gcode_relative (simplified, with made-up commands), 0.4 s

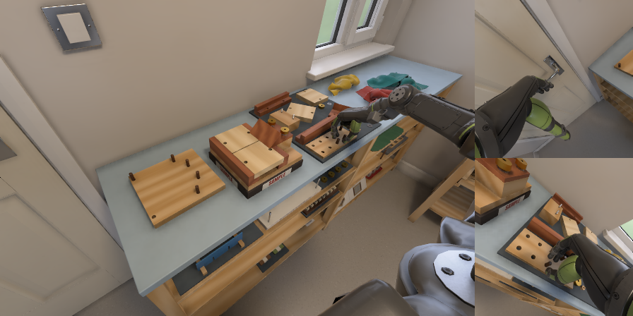R 467 -630 48, 6 0 -100, 98 17 6, 18, tips 15 30 124, 24 64 126, 6 64 125, -10 40 66, -21 39 60. L 480 326 318, 0 0 -100, -100 0 0, 96, tips 15 12 123, 21 -106 124, 4 -106 125, -13 -107 122, -28 -104 102. Base. Camera 95 -38 513, 65 -33 -69, -45 -89 0

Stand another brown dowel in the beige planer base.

T1 G91 G1 X0.3 Y0.7 Z-6.1 A0.0 B0.0 C0.0 S18.4
